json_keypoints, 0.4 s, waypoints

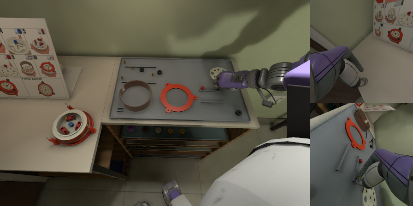R 325 -459 24, 37 -21 -90, 65 75 9, 0, tips 15 36 124, 16 55 126, 7 44 72, -10 40 64. L 511 364 133, 0 0 -100, -71 -71 0, 9, tips 15 -29 124, 15 -64 125, 7 -43 74, -10 -40 66. Base. Head -29 60. Camera 130 -33 533, 44 -25 -86, -49 -87 0
{"right": {"points": [280.2, -433.6, 132.7, 318.2, -466.3, 23.2, 331.2, -451.2, 25.0], "thumb": [15.4, 36.4, 124.3], "index": [16.5, 55.0, 125.5], "middle": [6.6, 44.0, 71.8], "ring": [-10.0, 40.1, 63.6]}, "left": {"points": [511.2, 363.9, 253.4, 501.0, 353.5, 133.4, 521.8, 374.4, 133.4], "thumb": [14.8, -29.1, 124.0], "index": [15.2, -64.0, 125.4], "middle": [6.7, -43.1, 73.8], "ring": [-9.9, -40.0, 66.0]}, "base": [0.0, 0.0, 0.000], "head": [-0.510, 1.041]}

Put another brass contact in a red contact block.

{"right": {"points": [283.3, -426.0, 176.4, 321.2, -458.7, 66.9, 334.2, -443.6, 68.7], "thumb": [16.1, 42.3, 122.3], "index": [17.2, 48.2, 123.6], "middle": [6.6, 44.0, 67.2], "ring": [-10.0, 41.1, 60.0]}, "left": {"points": [511.1, 363.6, 253.5, 500.9, 353.7, 133.4, 521.4, 374.2, 133.5], "thumb": [14.9, -29.0, 124.0], "index": [15.2, -63.5, 125.4], "middle": [6.7, -43.2, 73.6], "ring": [-9.9, -40.0, 65.8]}, "base": [0.0, 0.1, 0.000], "head": [-0.511, 1.040]}
